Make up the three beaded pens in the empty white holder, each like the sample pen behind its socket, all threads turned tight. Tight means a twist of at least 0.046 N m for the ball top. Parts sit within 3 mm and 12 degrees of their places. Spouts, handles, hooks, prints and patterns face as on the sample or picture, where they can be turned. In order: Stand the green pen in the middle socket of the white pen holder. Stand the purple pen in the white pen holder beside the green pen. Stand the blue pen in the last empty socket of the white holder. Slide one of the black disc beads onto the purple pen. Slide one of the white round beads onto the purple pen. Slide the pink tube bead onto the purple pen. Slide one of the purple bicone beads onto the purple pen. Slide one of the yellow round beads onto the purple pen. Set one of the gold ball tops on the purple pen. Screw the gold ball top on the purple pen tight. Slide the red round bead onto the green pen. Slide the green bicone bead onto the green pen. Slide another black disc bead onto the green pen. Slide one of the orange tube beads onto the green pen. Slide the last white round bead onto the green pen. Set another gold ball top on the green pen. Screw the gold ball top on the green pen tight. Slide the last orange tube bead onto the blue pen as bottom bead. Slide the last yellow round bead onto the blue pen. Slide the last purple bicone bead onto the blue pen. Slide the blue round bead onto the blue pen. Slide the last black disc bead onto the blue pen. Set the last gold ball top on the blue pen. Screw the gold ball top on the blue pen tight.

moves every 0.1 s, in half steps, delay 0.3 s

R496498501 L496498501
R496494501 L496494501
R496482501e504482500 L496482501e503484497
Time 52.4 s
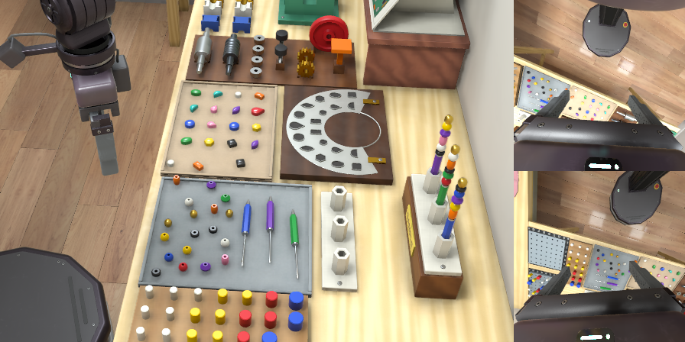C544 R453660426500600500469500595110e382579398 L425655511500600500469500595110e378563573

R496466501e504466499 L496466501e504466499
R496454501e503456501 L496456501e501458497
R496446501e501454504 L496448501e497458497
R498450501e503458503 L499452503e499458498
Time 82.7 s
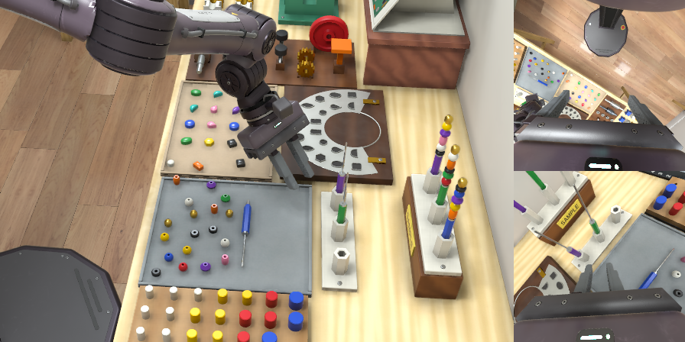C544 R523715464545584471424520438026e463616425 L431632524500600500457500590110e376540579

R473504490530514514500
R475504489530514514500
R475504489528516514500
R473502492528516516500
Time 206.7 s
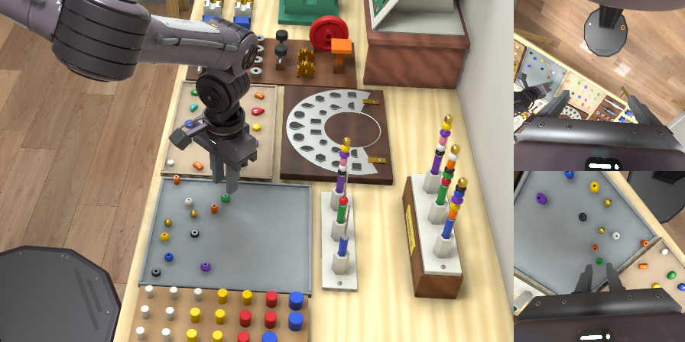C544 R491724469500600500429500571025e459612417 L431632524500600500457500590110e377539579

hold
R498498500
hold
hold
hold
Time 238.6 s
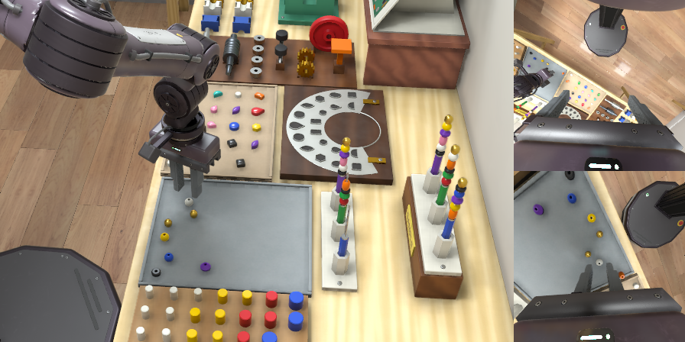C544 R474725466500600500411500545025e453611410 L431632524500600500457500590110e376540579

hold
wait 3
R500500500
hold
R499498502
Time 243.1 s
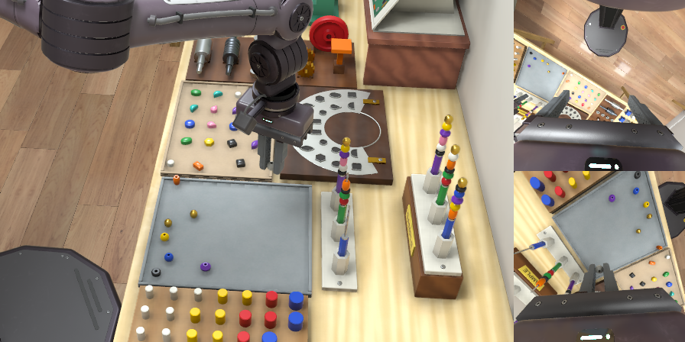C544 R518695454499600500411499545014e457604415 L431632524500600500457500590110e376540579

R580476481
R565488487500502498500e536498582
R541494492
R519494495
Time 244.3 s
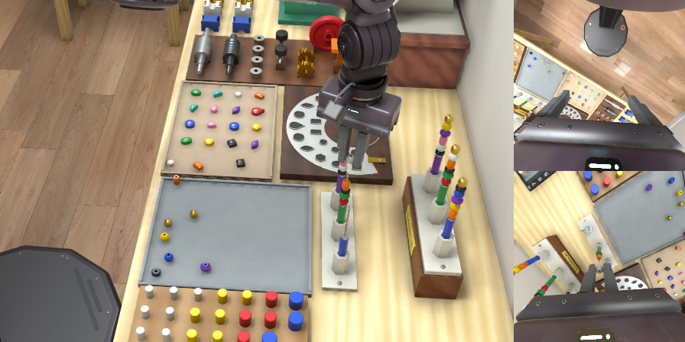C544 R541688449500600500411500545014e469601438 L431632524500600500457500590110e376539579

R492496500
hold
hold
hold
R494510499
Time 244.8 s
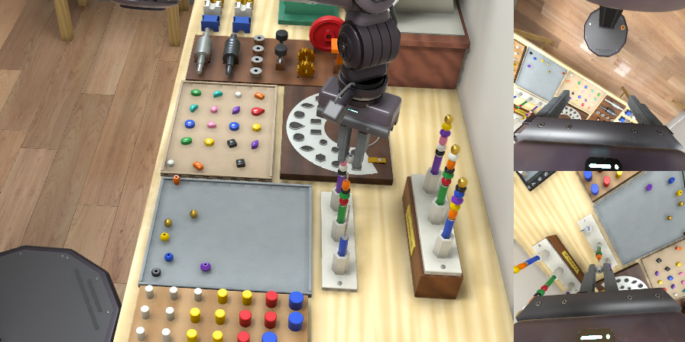C544 R541687449500600500411500545014e468601437 L431632524500600500457500590110e376539579

R493520496
R493520496
R496514499
R494514501
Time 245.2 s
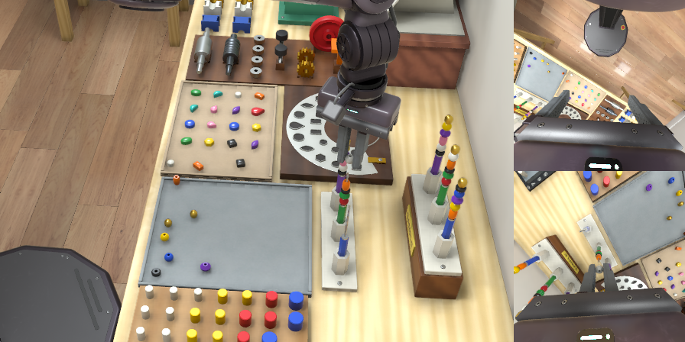C544 R541690448500600500411500545014e468602437 L431632524500600500457500590110e376539579

R494514501
R496512501
R496512501
R494512501
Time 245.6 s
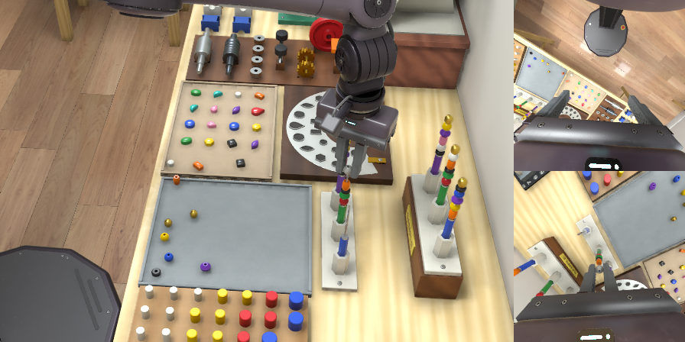C544 R540693448500600500411500545014e469604437 L431632524500600500457500590110e376539579

R494510501
hold
hold
hold
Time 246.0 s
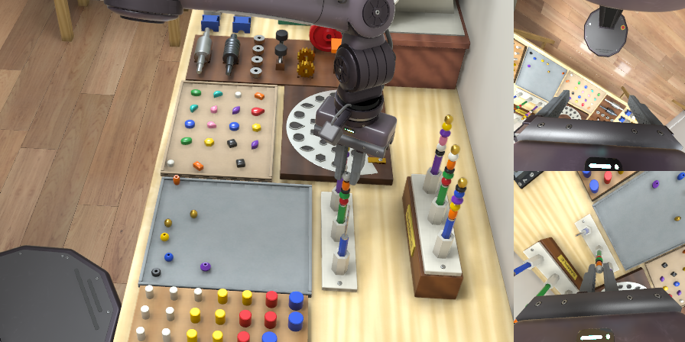C544 R541697448500600500411500545014e469606438 L431632524500600500457500590110e376539579

hold
hold
R494500501500500500512
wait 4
R496498501
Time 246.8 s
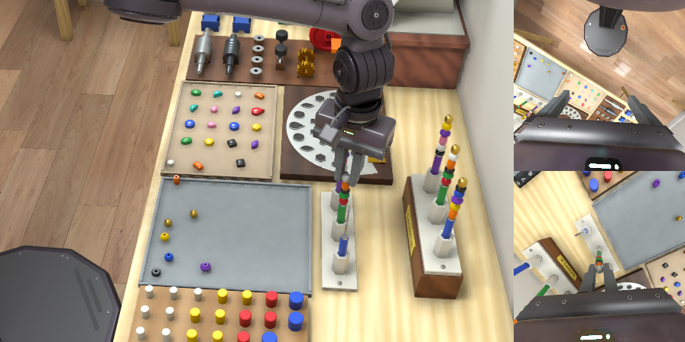C544 R540697448500600500411500545014e469606438 L431632524500600500457500590110e376539579

R496486501
R494468501
R476466503500498500500
R445482509500492500500
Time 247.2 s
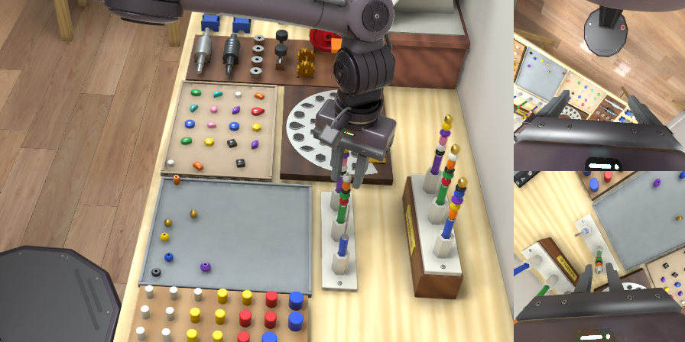C544 R541697448500600500411500545026e469605438 L431632524500600500457500590110e376540579

R419506513500488498500
R405528516500488500500
R399546517500486502500e466508442
R402548521500486500500
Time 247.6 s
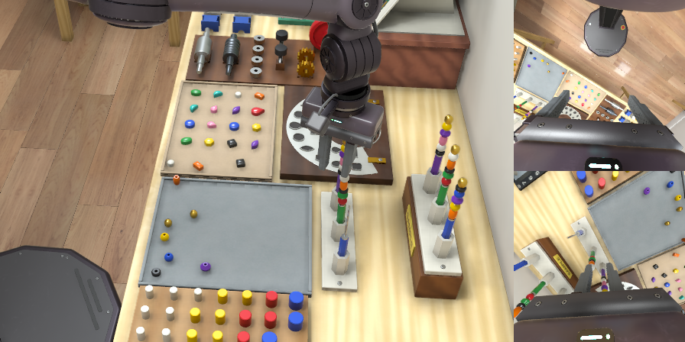C544 R528694450501600500408501539026e463602425 L431632524500600500457500590110e376539579

R402548521500486500500
R400546519500486500500
R399546517500486500500
R401546517500486502500
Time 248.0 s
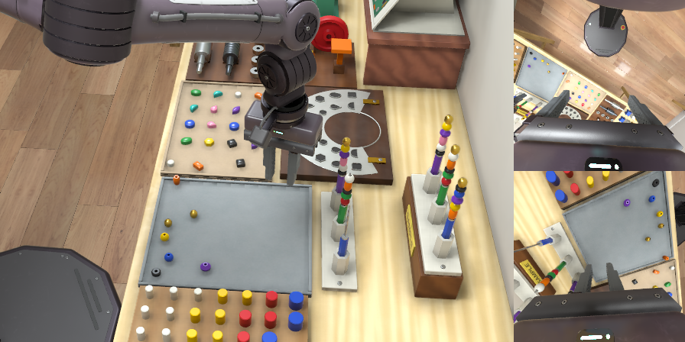C544 R509704453501600500405501531026e455604412 L431632524500600500457500590110e376540579

R404550518500486502500
R409552517500488500500
R427550513500490500500
R457544508
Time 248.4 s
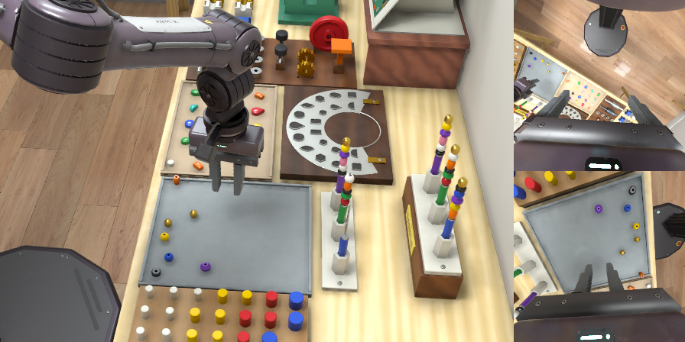C544 R485717458500600500402500519026e450608406 L431632524500600500457500590110e376540579

R481530505
R494512501
R498500500500498500500
hold
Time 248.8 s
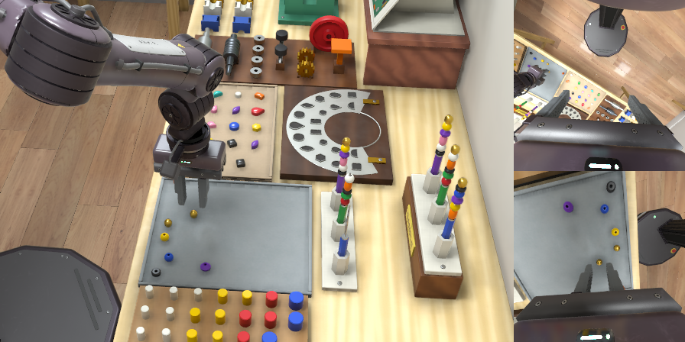C544 R477725459500600499401500516026e450611406 L431632524500600500457500590110e376540579

hold
hold
hold
hold
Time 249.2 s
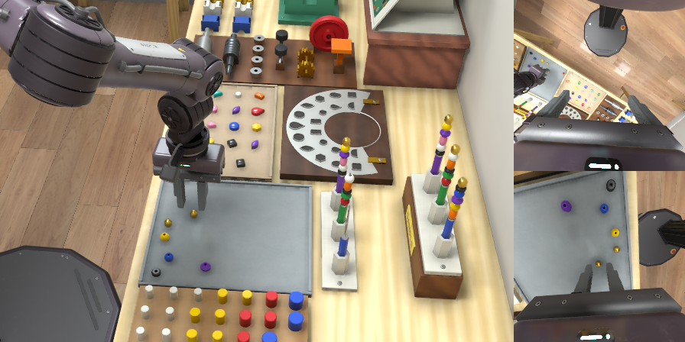C544 R477725459500600500401500515026e450611406 L431632524500600500457500590110e376540579

hold
R500498500
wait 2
R499500502
hold
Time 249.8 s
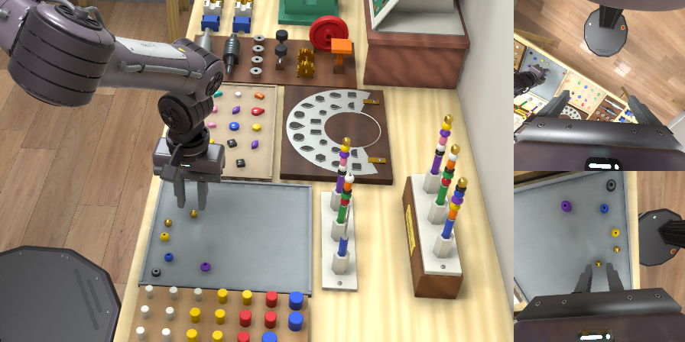C544 R477725459500600500401500515026e450611406 L431632524500600500457500590110e376540579

R498498500
R498504500
R498516500
R498526499
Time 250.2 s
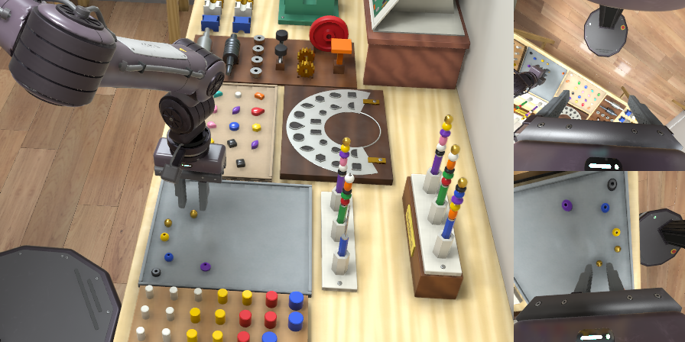C544 R478725459500600500401500515026e450611407 L431632524500600500457500590110e376540579

R498528499500502500500
R498520500
hold
hold
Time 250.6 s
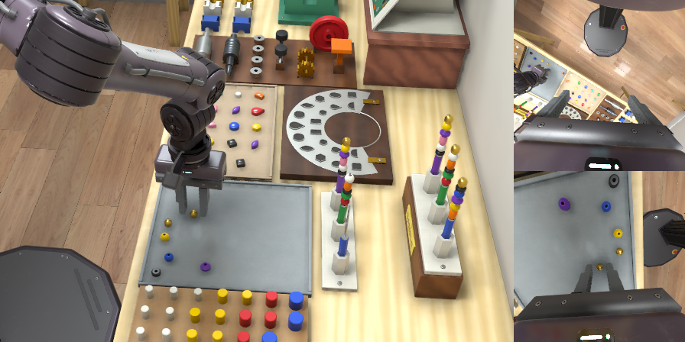C544 R478731459500600500401500516026e452613408 L431632524500600500457500590110e376540579

R496498501502500500481
hold
hold
hold
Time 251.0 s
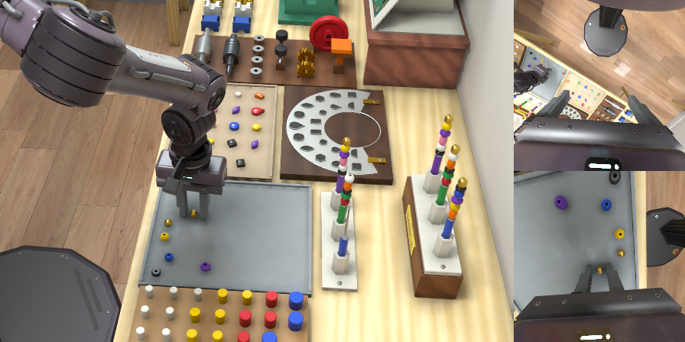C544 R478732459500600500401500516026e452613409 L431632524500600500457500590110e376540579

hold
hold
hold
hold
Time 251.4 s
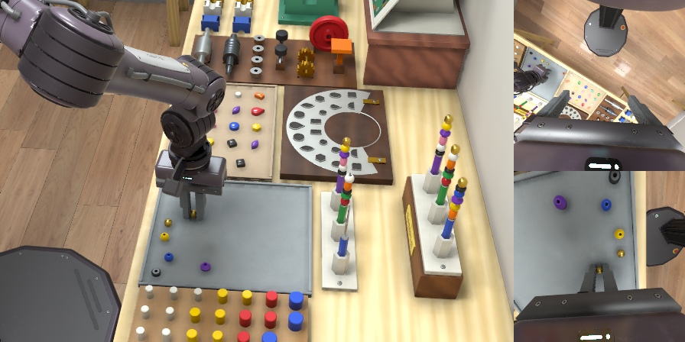C544 R478732459500600501401500516012e452613408 L431632524500600500457500590110e376540579

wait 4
R498480500
R500460500500498500500
R514438499498490500500
R530426495498482500500
R547432491500474500500
R559448488500468500500
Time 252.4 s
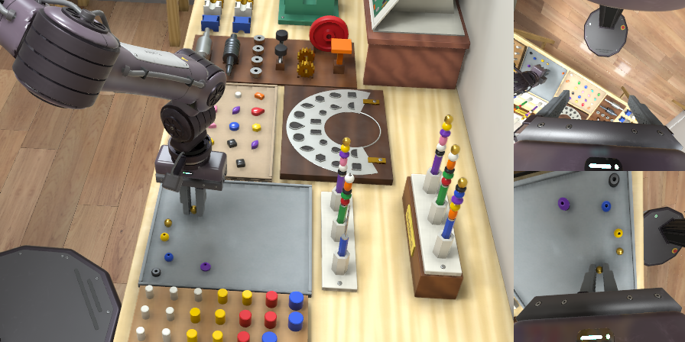C544 R478726459500600500401500514012e449611406 L431632524500600500457500590110e376540579

R563456489500464500500
R564456491500464498500
R563456487500464498500
R561456488500464500500
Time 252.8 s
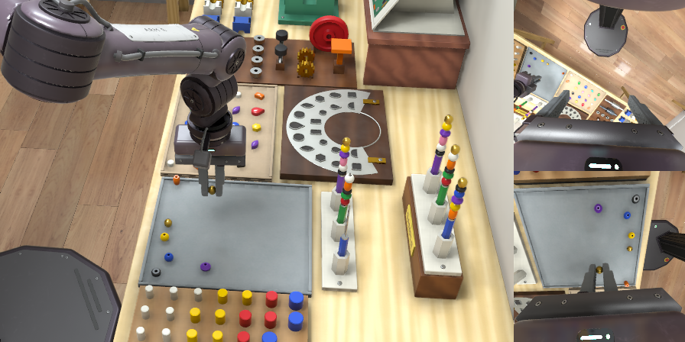C544 R490713457500600500400500492012e450608406 L431632524500600500457500590110e376540579

R561454490500466500500e526478531
R563456489498466499500
R563456489498464499500
R561458488500464500500
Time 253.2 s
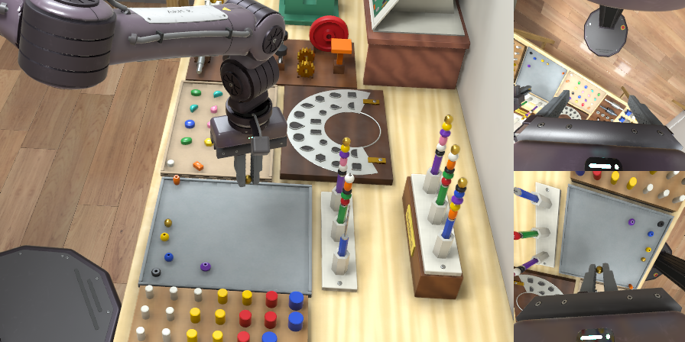C544 R505703454499600501406500465012e453604410 L431632524500600500457500590110e376539579

R563456487500464498500
R565460487500464498500
R571466490500464500500
R573476489500468500500
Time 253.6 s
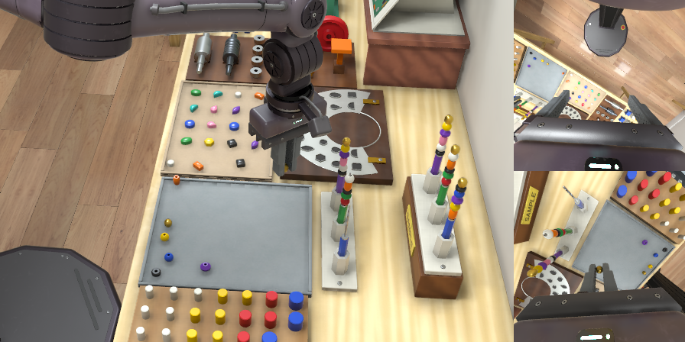C544 R521693451500600500421500438012e459601417 L431632524500600500457500590110e377539579

R560488492500476498500
R540494497500484498500
R518498496500492498500
R501496498
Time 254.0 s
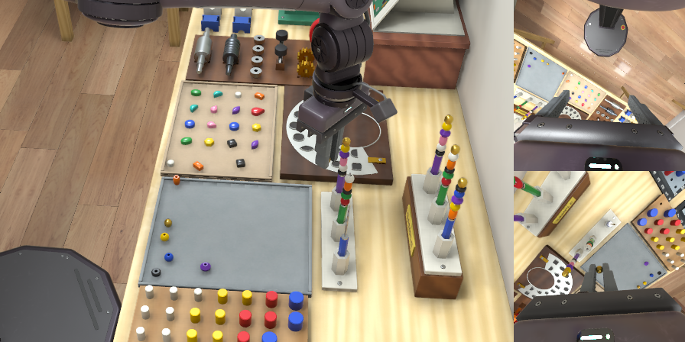C544 R537688449499600501438500421012e467599432 L431632524500600500457500590110e377539579

R496496499500500498500
hold
hold
hold
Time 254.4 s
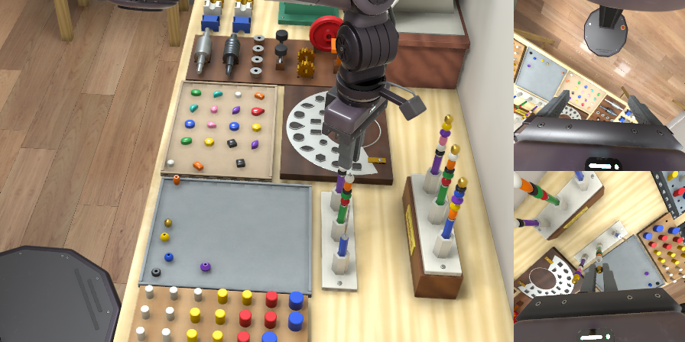C544 R540687448500600500441500419012e468600436 L431632524500600500457500590110e376539579

hold
hold
R492498500
hold
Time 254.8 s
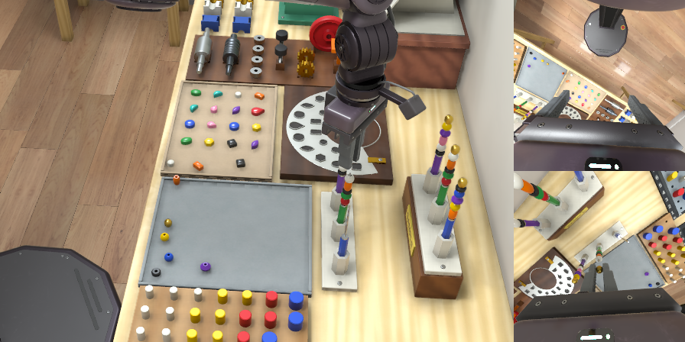C544 R540687448500600500441500419012e468600436 L431632524500600500457500590110e377539579

hold
hold
R498504500
R501510498
